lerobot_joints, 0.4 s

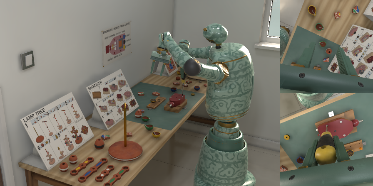R joints 92 18 -64 128 159 -147 -168, 326 -52 239, -5 1 -100, 37 93 -1, 31. L joints 141 60 -98 112 155 -139 13, 455 332 374, 20 18 -96, 98 -1 20, 48. Torso joints 247. Base. Camera 117 2371 1079, 20 -91 -38, -98 -21 1
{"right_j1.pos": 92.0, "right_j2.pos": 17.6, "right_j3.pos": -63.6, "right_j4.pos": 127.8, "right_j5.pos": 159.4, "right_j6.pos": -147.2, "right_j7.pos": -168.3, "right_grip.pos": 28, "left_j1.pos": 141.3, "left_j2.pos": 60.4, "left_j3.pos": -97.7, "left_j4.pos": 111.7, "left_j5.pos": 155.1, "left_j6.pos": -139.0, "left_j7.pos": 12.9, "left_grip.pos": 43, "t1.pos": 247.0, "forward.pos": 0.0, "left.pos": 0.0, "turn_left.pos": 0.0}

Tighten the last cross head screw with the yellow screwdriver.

{"right_j1.pos": 90.5, "right_j2.pos": 17.9, "right_j3.pos": -64.7, "right_j4.pos": 128.5, "right_j5.pos": 156.2, "right_j6.pos": -145.9, "right_j7.pos": -165.3, "right_grip.pos": 0, "left_j1.pos": 141.3, "left_j2.pos": 60.4, "left_j3.pos": -97.7, "left_j4.pos": 111.6, "left_j5.pos": 155.0, "left_j6.pos": -139.0, "left_j7.pos": 12.8, "left_grip.pos": 43, "t1.pos": 246.9, "forward.pos": 0.0, "left.pos": 0.0, "turn_left.pos": 0.0}
